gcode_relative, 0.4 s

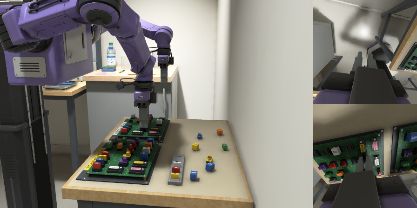R 380 -49 43, 0 0 -100, 0 -100 0, 9. L 402 365 127, 1 0 -100, 0 -100 0, 19. Base. Camera 560 -996 357, -14 96 -24, 99 14 -1

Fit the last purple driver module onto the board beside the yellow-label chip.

T1 G91 G1 X0.0 Y0.0 Z-11.1 A0.0 B0.0 C0.0 S0.0
